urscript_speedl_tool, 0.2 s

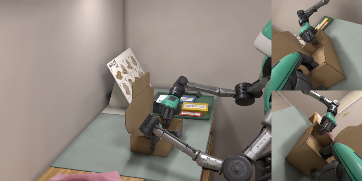R 134 695 1651, -29 93 -24, -30 -32 -90, 8, tips 15 38 123, 23 61 125, 6 61 125, -10 44 59, -22 41 52. L 66 688 1426, -8 94 34, -24 31 -92, 29, tips 15 -25 124, 24 -68 125, 6 -69 125, -10 -40 66, -21 -39 60. Base. Camera 736, 0 31 95, 100 1 0

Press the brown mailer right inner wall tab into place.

speedl(in_tool([-0.002, 0.003, -0.007, 0.00, 0.00, 0.00]), a=5) # right
rq_move(255) # right
set_thumb([0.000, 0.018, -0.004]) # right
set_index([0.000, -0.007, -0.002]) # right
set_middle([0.000, -0.006, -0.002]) # right
set_ring([0.000, -0.002, 0.006]) # right
set_little([-0.001, -0.003, 0.005]) # right
speedl(in_tool([-0.008, -0.006, -0.041, 0.00, 0.00, 0.00]), a=5) # left
rq_move(165) # left
set_thumb([-0.001, 0.013, 0.000]) # left
set_index([0.000, -0.020, 0.000]) # left
set_middle([0.000, -0.015, 0.000]) # left
set_ring([0.000, 0.000, 0.000]) # left
set_little([0.000, 0.000, 0.000]) # left
set_base([0.000, 0.000, 0.00])
